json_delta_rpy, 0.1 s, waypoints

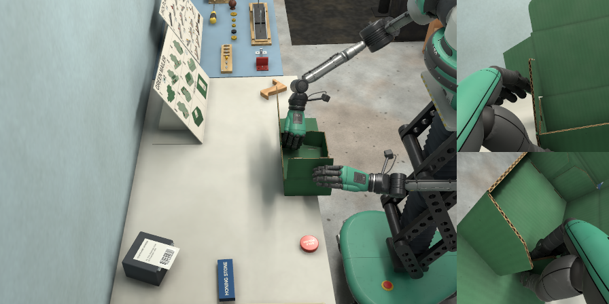R 461 -112 818, 15 2 -99, 1 100 2, 0, tips 16 38 124, 21 50 125, 4 51 124, -12 50 122, -27 49 109. L 387 117 894, 69 -43 -58, -70 -19 -69, 85, tips 16 3 124, 21 -97 125, 4 -97 125, -12 -98 122, -28 -97 106. Base. Camera 661 1236 2085, 2 -72 -69, -100 0 -4

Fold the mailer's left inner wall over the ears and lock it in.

{"right": {"position": {"x": -4.9, "y": -7.2, "z": -18.3}, "rotation": {"roll": -1.1, "pitch": 0.5, "yaw": 0.3}, "thumb": {"thumb_x": 0.9, "thumb_y": 18.0, "thumb_z": -7.2}, "index": {"index_x": -1.2, "index_y": -10.6, "index_z": -4.5}, "middle": {"middle_x": 0.1, "middle_y": -0.7, "middle_z": 0.0}, "ring": {"ring_x": 0.1, "ring_y": -2.2, "ring_z": -1.5}, "little": {"little_x": 1.1, "little_y": -0.7, "little_z": -0.4}}, "left": {"position": {"x": 0.3, "y": -9.0, "z": 3.3}, "rotation": {"roll": 5.8, "pitch": -4.5, "yaw": -6.3}, "grip": 0.73, "thumb": {"thumb_x": -0.2, "thumb_y": -4.0, "thumb_z": 1.0}, "index": {"index_x": -0.1, "index_y": 1.6, "index_z": 0.5}, "middle": {"middle_x": 0.0, "middle_y": -0.1, "middle_z": 0.0}, "ring": {"ring_x": 0.0, "ring_y": 0.1, "ring_z": 0.0}, "little": {"little_x": -0.3, "little_y": -1.6, "little_z": -0.3}}, "base": {"forward": -0.1, "left": -0.3, "turn_left": 0.0}}
